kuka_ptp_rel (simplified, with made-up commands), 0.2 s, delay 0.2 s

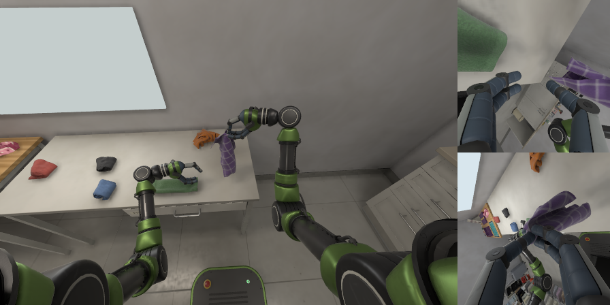R joints 1 30 110 73 -85 142, 612 -36 1155, 20 65 -73, -22 -70 -68, 0, tips 0 -6 145, 12 5 147, -12 6 146. L joints 16 10 91 88 -86 115, 566 138 915, 12 -76 -64, 40 -55 73, 40, tips 0 29 145, 12 -28 146, -12 -28 146. Torso joints 597. Base. Head -3 49. Camera 113 -3 1600, 66 -3 -75, -5 -100 0

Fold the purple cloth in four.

R: PTP_REL {A1 0.04, A2 1.26, A3 -0.57, A4 0.76, A5 -0.79, A6 0.50}
R: GRIP(0.4)
L: PTP_REL {A1 -0.51, A2 -0.16, A3 -0.82, A4 1.58, A5 2.32, A6 4.71}
L: GRIP(40.1)
